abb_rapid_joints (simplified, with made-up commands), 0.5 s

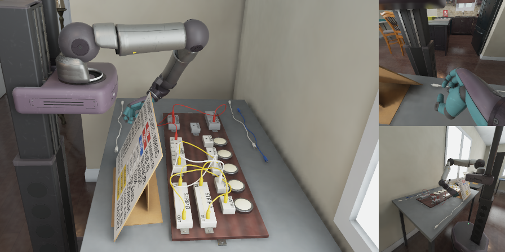R joints -12 87 47 94 142 -75 98, 204 202 894, -10 -60 -79, -99 14 2, 9, tips 18 30 106, 18 64 108, 6 43 75, -10 40 66, -21 39 60. Torso joints 854. Base. Camera 265 -984 1510, 12 88 -46, 99 -10 6
MoveAbsJ [-12.3,87.1,46.9,93.6,142.1,-74.5,97.5], v10, fine, tool0;
g_MoveTo 8.5;
Set_thumb [17.8,30.0,106.0];
Set_index [17.6,63.8,107.9];
Set_middle [6.3,43.3,74.6];
Set_ring [-9.7,40.2,66.4];
Set_little [-21.4,39.5,60.1];
Set_torso [853.8];
Set_base [0.0,0.0,0.0];

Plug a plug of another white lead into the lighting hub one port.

MoveAbsJ [-17.3,92.5,42.5,99.5,132.6,-62.5,97.5], v200, fine, tool0;
g_MoveTo 8.9;
Set_thumb [17.9,29.8,106.1];
Set_index [18.2,64.5,107.6];
Set_middle [6.3,43.3,74.8];
Set_ring [-9.8,40.2,66.4];
Set_little [-21.3,39.5,60.2];
